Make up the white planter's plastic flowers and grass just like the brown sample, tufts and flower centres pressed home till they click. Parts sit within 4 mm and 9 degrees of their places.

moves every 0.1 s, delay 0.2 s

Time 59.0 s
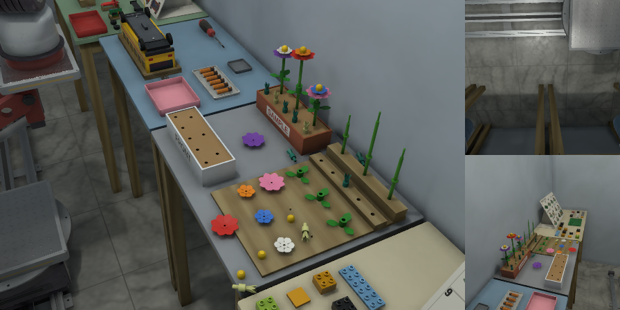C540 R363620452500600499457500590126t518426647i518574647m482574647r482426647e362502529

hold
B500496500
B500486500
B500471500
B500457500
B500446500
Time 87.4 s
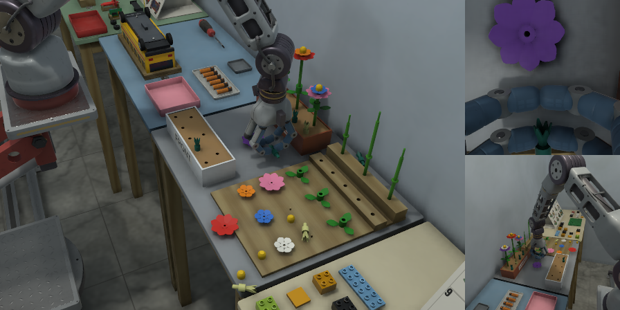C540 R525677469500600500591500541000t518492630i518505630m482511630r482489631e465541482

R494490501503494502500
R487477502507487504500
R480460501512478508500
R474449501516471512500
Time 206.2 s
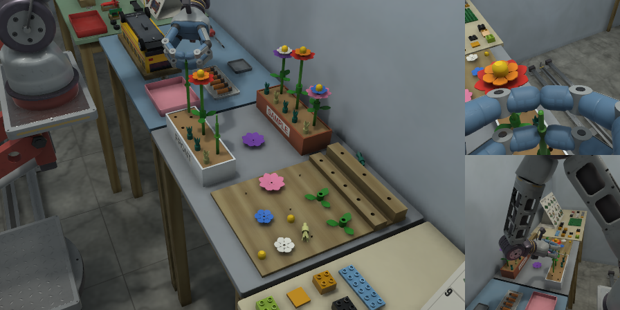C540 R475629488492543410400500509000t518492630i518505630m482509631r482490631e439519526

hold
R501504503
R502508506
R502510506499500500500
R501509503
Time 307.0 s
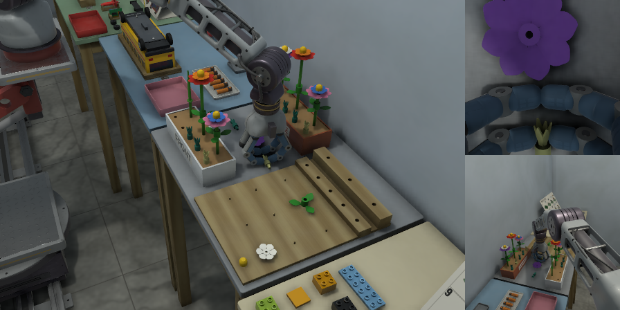C540 R521684467500600500596500526000t519492631i518506631m482512631r482488631e446582509

R500484500r500508496
R500486500m500493496
R500490500r500507496
hold
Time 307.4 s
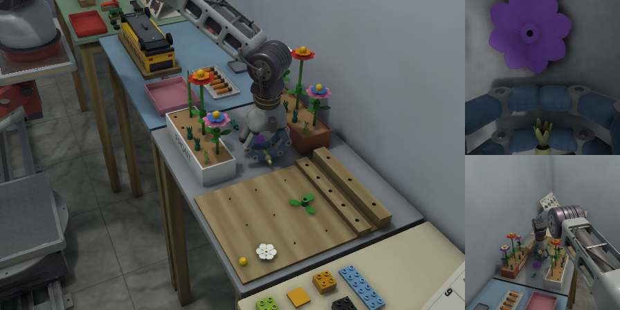C540 R521678467500600500596500526000t519493630i518504630m482510630r482490630e445579510

hold
Rt500502499i500496498m500495498r500505498
R500499500t500500499i500499499m500498499r500502499
R498490502502503501500t500499499
R496477504506507501500i500499499
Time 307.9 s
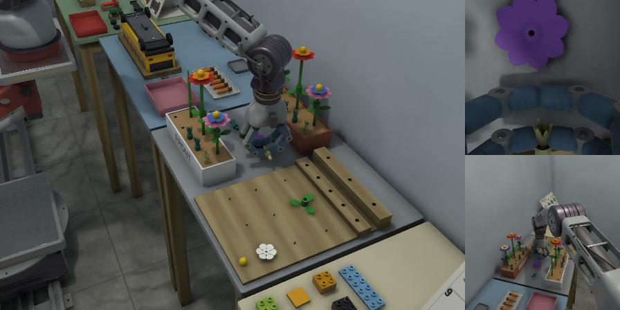C540 R521677467500600500596500526000t519492630i518505630m482510630r482489630e445578510

R494459505510511502500i500499499
R492445507514515502500
R489436508517518502500t500501500
R487431508518520501500
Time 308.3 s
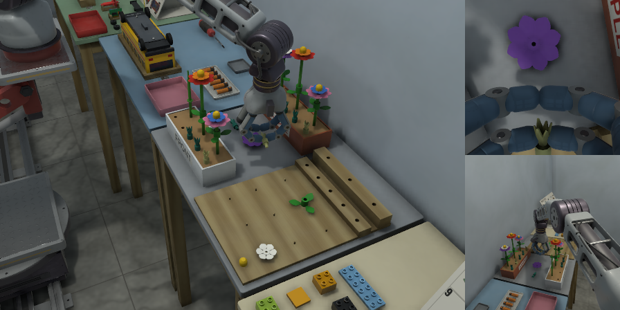C540 R519664469499599510599500515000t519491630i518505629m482511630r482489631e443574509

R486429507520521499500t500502500i500498500
R481431506522522497500
R470440503526526494500i500498499
R459450501529530491500
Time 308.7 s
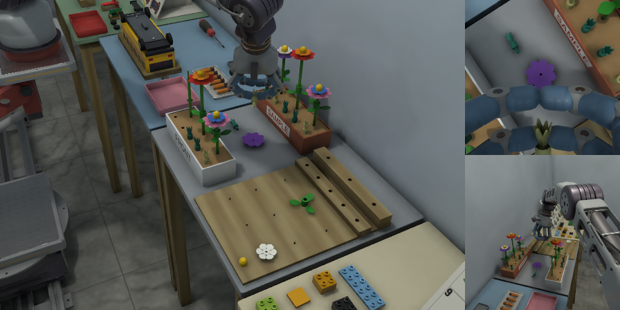C540 R514636473506593535599499485000t519492630i518505630m482511630r482489631e435563505

R452465498529531488500
R450478497526529485500
R447487497524528483500
R445493497522527481500
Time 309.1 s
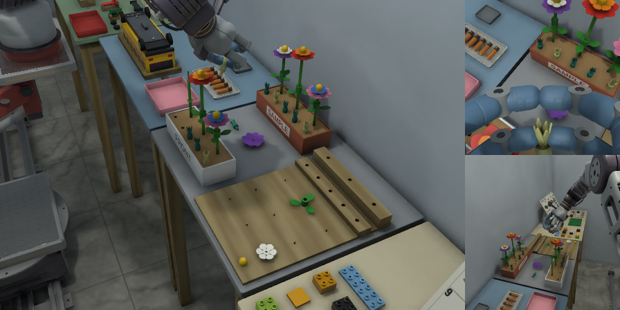C540 R496616474544567560581499442000t519492630i518505630m482511630r482489631e409536501

R446503499519527479500
R456526504516527479500
R469547509513526480500
R484561511509522484500
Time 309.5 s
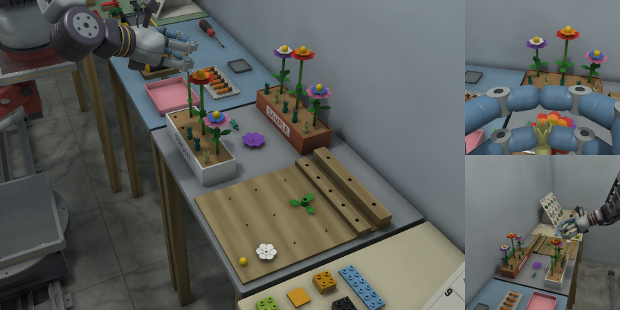C540 R475617474582531548551498414000t519492630i518505630m482511630r482489631e392527499

R494563512505517488500
R500562512503514490500
R500554511502512492500
R500540508501509494500
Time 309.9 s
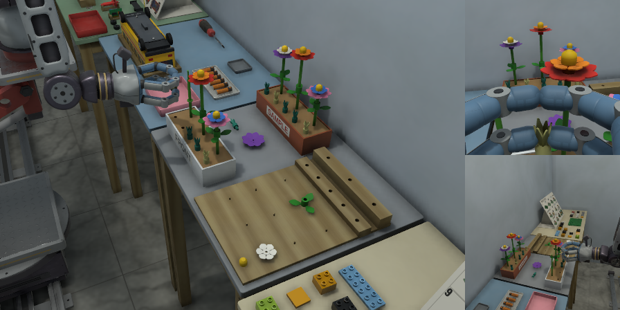C540 R471639478595511528529500404000t519492630i518505630m482511630r482489631e395539488

R501525505500505496500
R500512503500502498500
R500504501
hold
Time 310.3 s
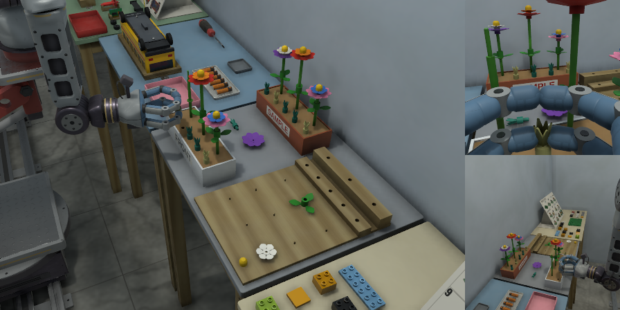C540 R472654481598503518518499402000t519492630i518505630m482511630r482489631e404557479

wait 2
R501505501
R503510502501500499500
R504510502
R504507501
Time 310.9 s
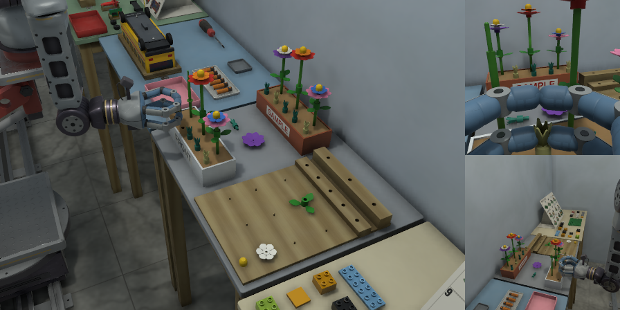C540 R472655481598503518518499402000t519492630i518505630m482511630r482489631e405559479

R504505501
R503505501
R501504501
R498504500
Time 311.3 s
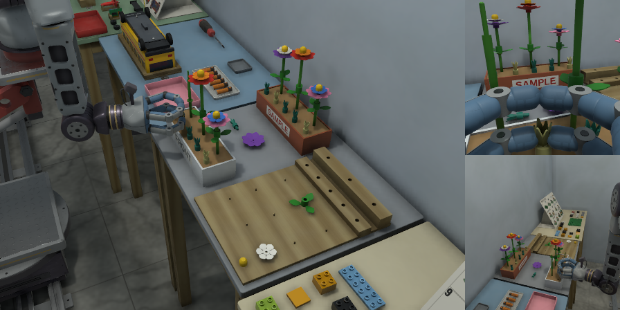C540 R474659482598501518518500402000t519492630i518505630m482511630r482489631e407564478

hold
hold
hold
R500503500
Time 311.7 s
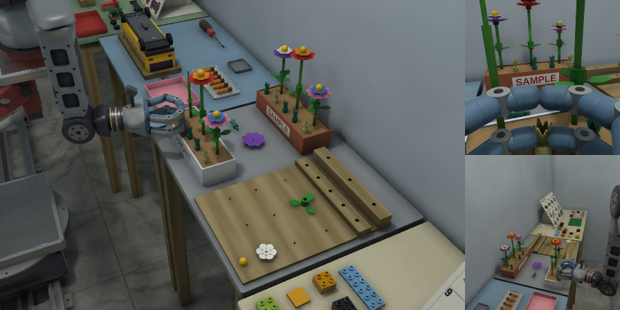C540 R473660482598501517517500402000t519492630i518505630m482511630r482489631e407565477

R500506500
R500507500
R500506500
R500506500
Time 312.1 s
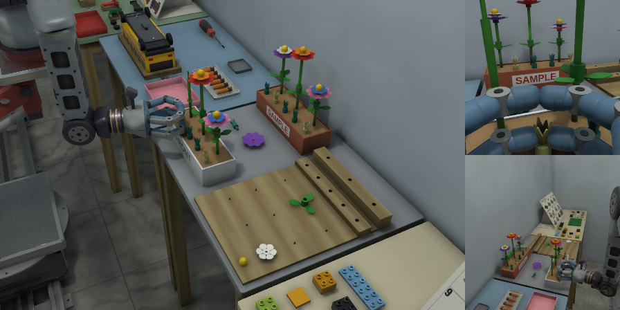C540 R473661482598501518518500402000t519492630i518505630m482511630r482489631e407566477

hold
hold
hold
R500502500
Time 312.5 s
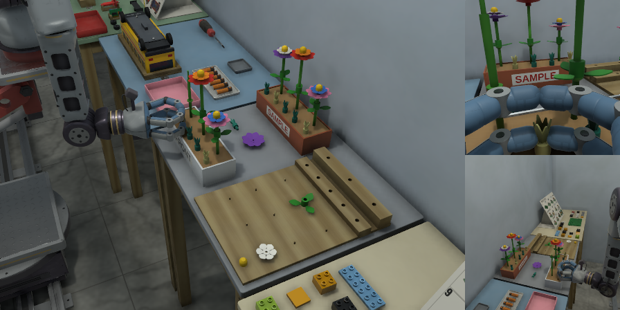C540 R473662481598501518518499402000t519492630i518505630m482511630r482488631e408567476

R500500500t500499500i500502500m500500499r500501499
Rt500495500i500507500m500504500r500497499
Rt500492501i500511501m500506501r500495500
Ri500510501m500506501r500495501
Rt500496500r500496500
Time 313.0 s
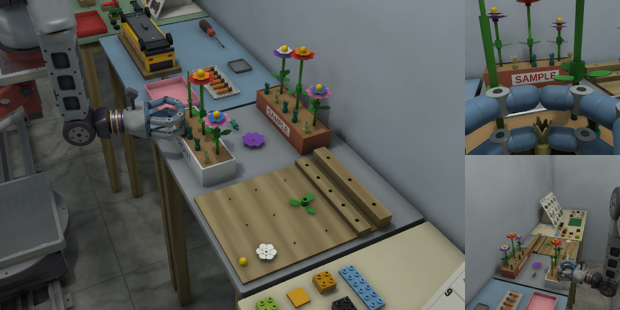C540 R473662481598502518518500402000t519490630i518507630m482511630r482488630e408566477

Rr500498500
R498499500m500500499r500500499
R491496499t500497500i500503500m500502500r500498500
R485491497
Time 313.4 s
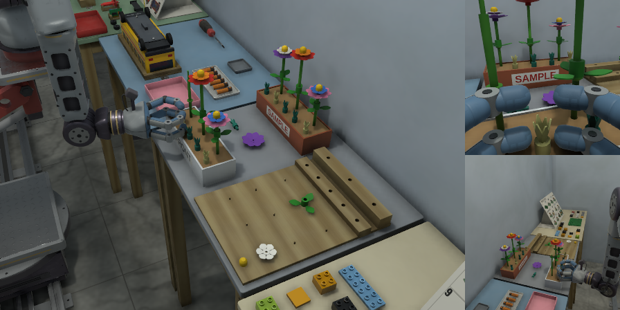C540 R473662481598501517518500402017t519484631i518516631m482517631r482483630e408566476

R483484497
R485475499500499501500m500501500
R490462504499494505500
R495452510497489509500
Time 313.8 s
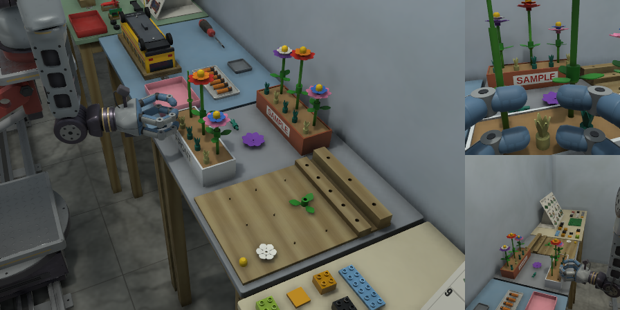C540 R468658481598502517517500402022t519481630i518519631m482519631r482481630e403563476

R500444515496484513500
R506444520494479517500
R519453525490472522500
R532466528485468525500
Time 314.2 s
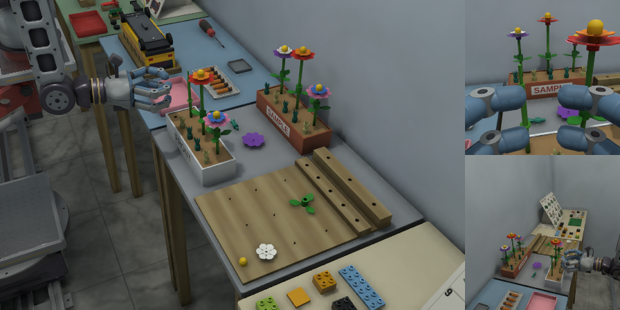C540 R466639485594514530531499405023t519481631i518519631m482519631r482481630e394539487

R542481529480466525500
R545493528478466522500
R544508526475466519500
R539520523473466516500
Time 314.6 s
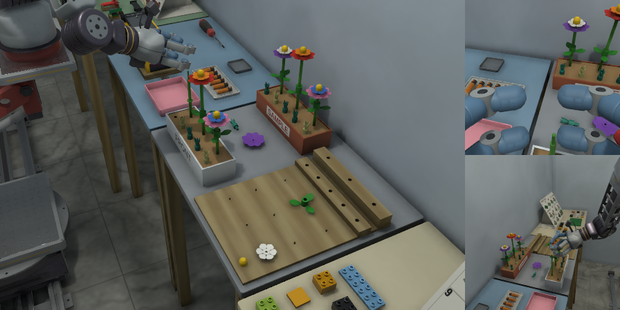C540 R479625498557556560573499432023t519481631i518519631m482519631r482481630e401523512

R532536519471466513500
R525550513471466509500
R519560507471467505500
R514564504472469502500
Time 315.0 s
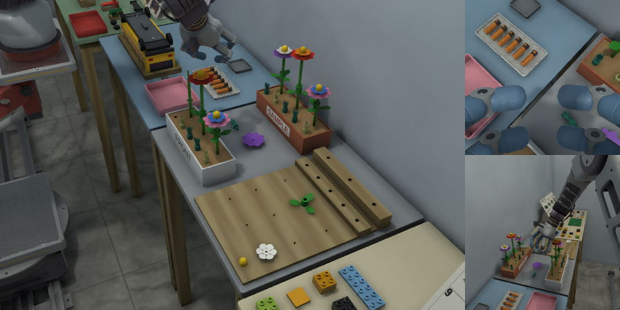C540 R493637507513587548597499476023t519481631i518519631m482519631r482481630e421532520

R511561502474471498500
R508554501478475496500
R505539500484482496500
R503525500490488497500
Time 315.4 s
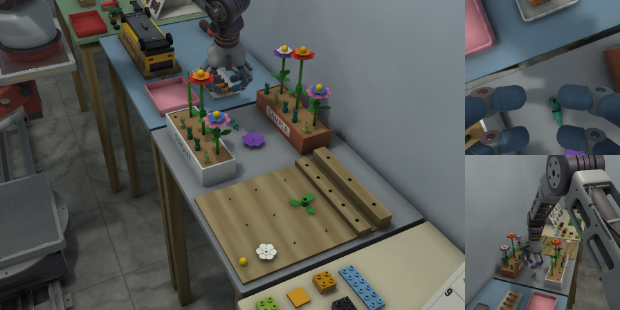C540 R499663507498599513598500520023t519481631i518519631m482519631r482481630e434542528

R500512500495494498500
R499505500
hold
hold
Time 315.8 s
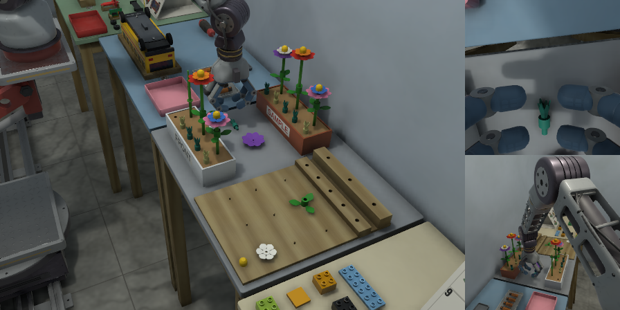C540 R501672507500600501594500535023t519481631i518519631m482519631r482481630e436544530

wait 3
R499500499
hold
hold
R500501500
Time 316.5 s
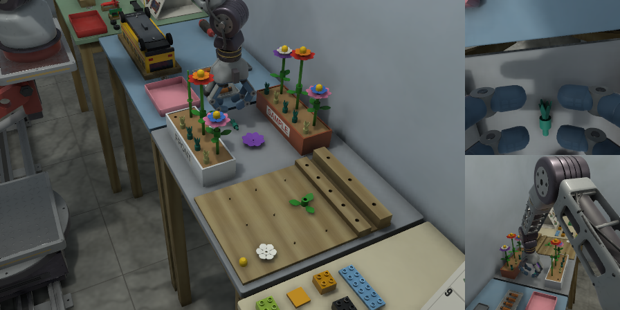C540 R501672507500600500594500535023t519481631i518519631m482519631r482481630e436544530

R502508499
R503516497
R503522496
R502523497
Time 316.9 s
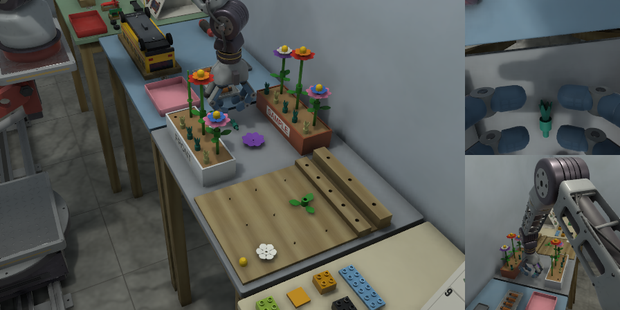C540 R501674506500600500594500535023t519481631i518519631m482519631r482481630e437545530

R502521499
R501515499
R500508500
R500503500
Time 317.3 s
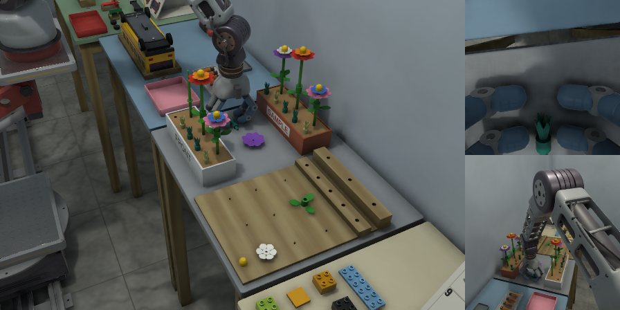C540 R502683505500600500594500535023t519481631i518519631m482519631r482481630e440551528

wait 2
Rt500504500i500497500m500497500r500503500
Rt500505500i500495500m500496500r500504500
hold
Rt500503501i500496501m500496501r500504501
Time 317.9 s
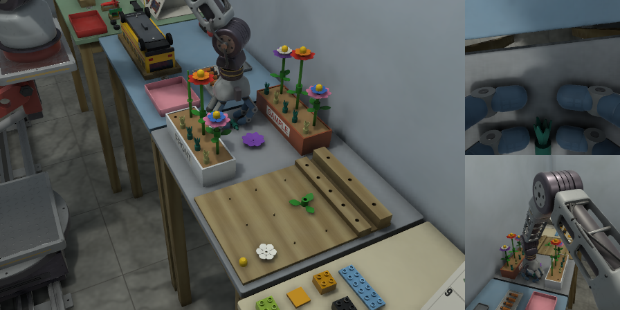C540 R502684505500600500594500535017t519484630i518517630m482517630r482483630e441552528

Rt500502501i500496501m500496501r500504501
Rt500502501i500496501m500496501r500504501
Rt500503500i500495500m500495500r500505500
Rt500503500i500495500m500495500r500505500
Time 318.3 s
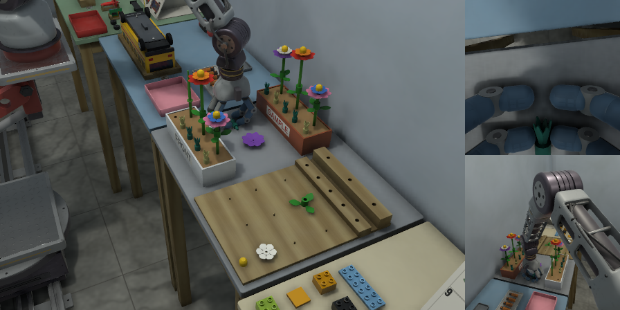C540 R502684505500600500594500535010t519487631i518513631m482513630r482487630e441552528

Rt500504500i500495500m500500501r500500501
Rt500504500i500495500m500501500r500499500
Rt500504500i500496500
Rt500504500
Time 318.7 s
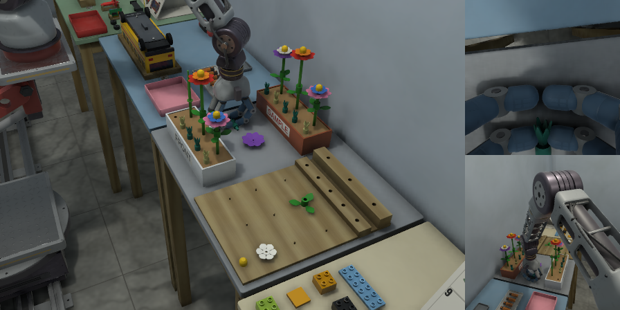C540 R502684505501600500594500535001t519491631i518507631m482511631r482489631e441552528

Rt500499500i500499500m500499500
Rt500501499i500496498m500496499r500504499
Rt500502498i500493496m500493497r500507497
Rt500504497i500492495m500492496r500509496
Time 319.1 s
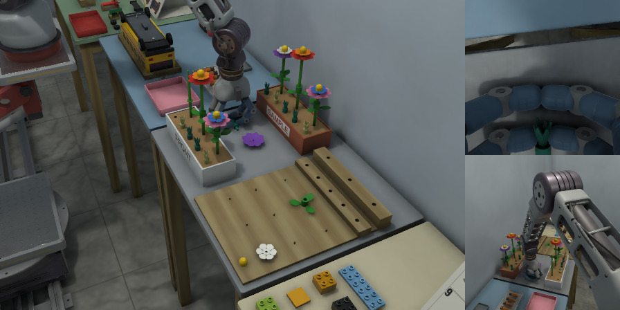C540 R502684505500600500594499535000t519493630i518506630m482511630r482488630e441552528

R499498500
R499491500
R500485500
R500483500
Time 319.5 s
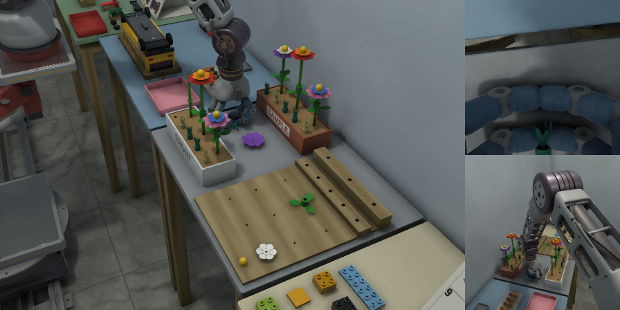C540 R502683505500600500594500535000t519493630i518504629m482510630r482490630e441552528

R500487500
hold
hold
hold
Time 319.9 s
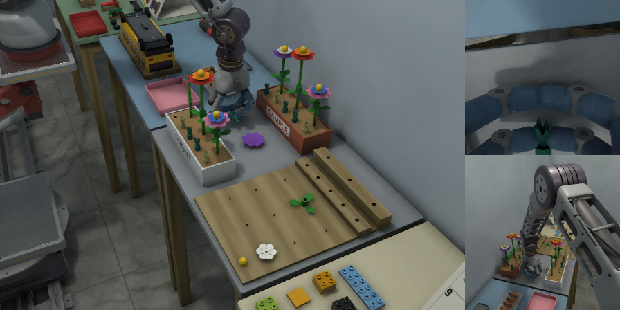C540 R502677505500600500594500535000t519493629i518504629m482510630r482490630e439548529

R498490502503504502500t500502499i500497498m500496498r500504498
R495478504508509503500t499500500i500499500m500498500r500501500
R491461505515515504500
R487449506521519504500i500499499m500498499r500502499
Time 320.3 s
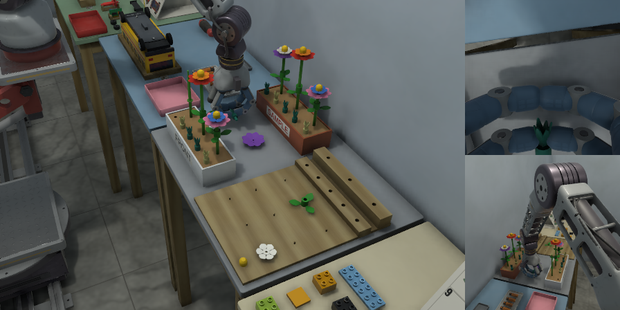C540 R501673506498600505596500529000t519492630i518505630m482510630r482489630e437546528

R484438506526523503500
R480435504529527501500
R474439500531530498500
R468446497532533495500
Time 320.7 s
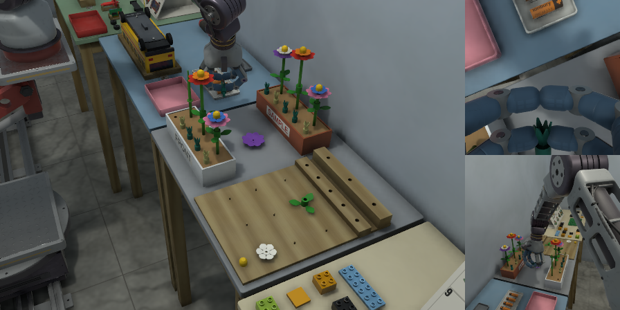C540 R495652509500594534600499502000t518492630i518505630m482511630r482489630e429539524

R462458493531535491500
R458470490528536488500i500498499
R457488485527535484500
R458506481526534480500
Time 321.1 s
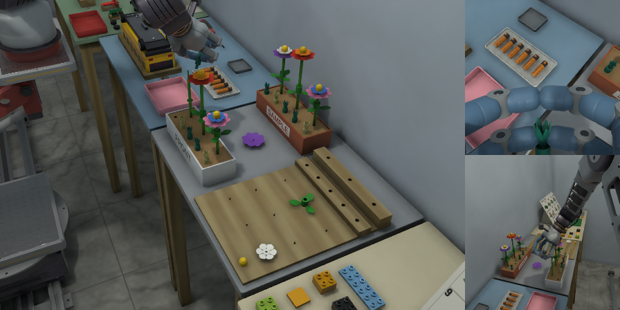C540 R482631508533570563589499454000t518492630i518505630m482511630r482489630e410526516

R462528477523532477500
R468543476520530475500
R483549479515530476500
R496547484510530479500
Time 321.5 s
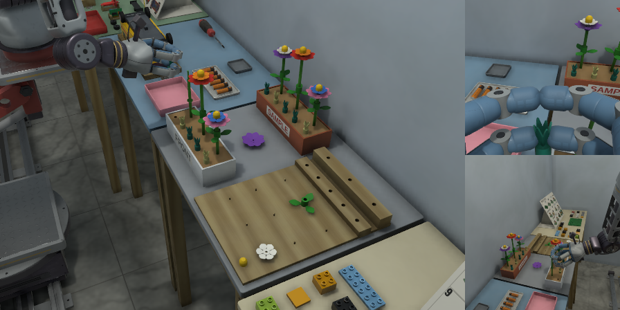C540 R467635500578531554557500418000t518492630i518505630m482511630r482489630e396527502

R504538491505525486500
R506526495502517492500
R505512499500509496500
hold
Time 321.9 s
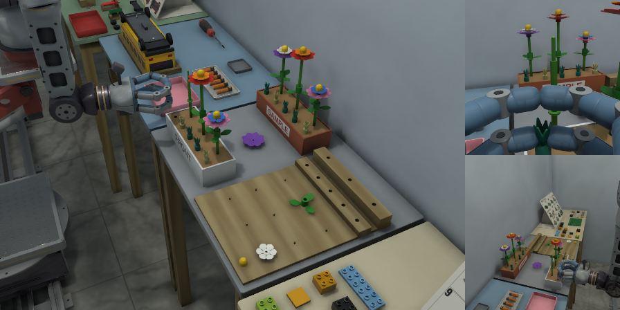C540 R466653493598501520520500402000t518492630i518505630m482511630r482489630e404558479

hold
hold
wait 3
R501500501
hold
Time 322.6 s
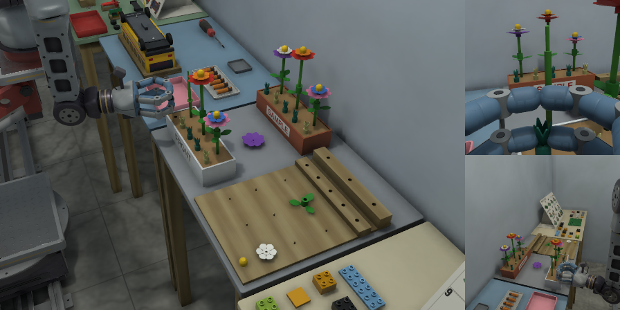C540 R466654493599499517517500401000t518492630i518505630m482511630r482489630e406559479

hold
hold
R500506500
R501511500
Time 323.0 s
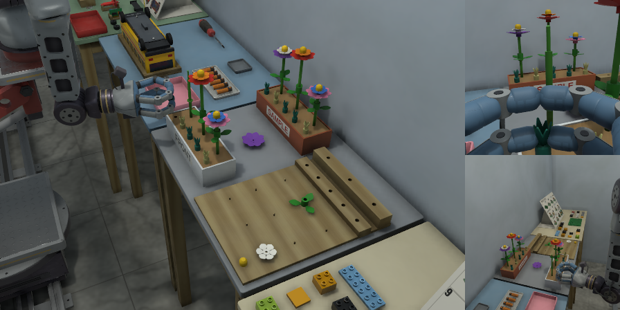C540 R466654493598499517517500401000t518492630i518505630m482511630r482489630e406559479

R503511500
R504507500
R504506500
R503505501
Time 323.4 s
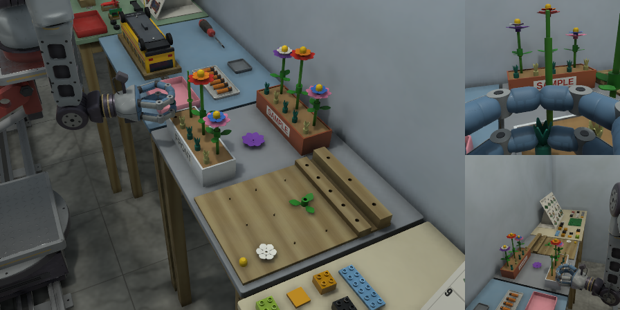C540 R467657493598499517517500402000t518492630i518505630m482511630r482489630e407563478

R500504500
R498504500
R498503499
hold
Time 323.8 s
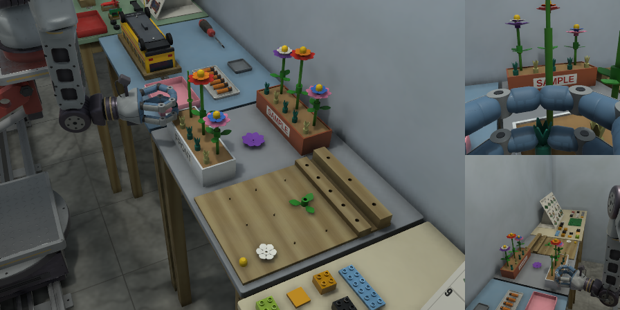C540 R468659493598499517517500402000t518492630i518505630m482511630r482489630e409565478

hold
hold
R500503500
R500506500
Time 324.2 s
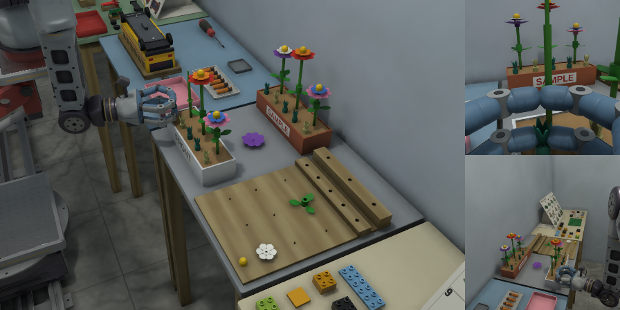C540 R467660493598499517517500402000t518492630i518505630m482511630r482489630e408566477

R500507500
R500506500
R500506500
hold
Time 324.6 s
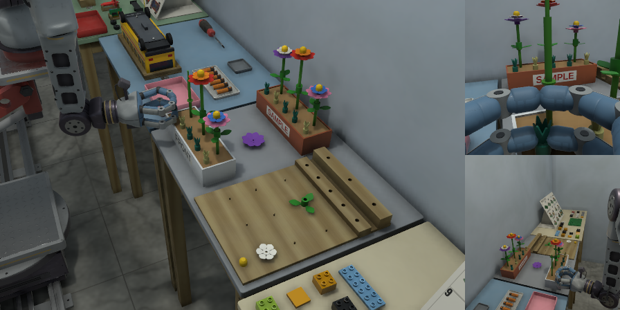C540 R468661493598499517517500402000t518492630i518505630m482511630r482489630e409567477

hold
hold
R499502500
R499500500t500498500i500502500m500500499r500501499
Rt500494501i500508501m500504500r500497500
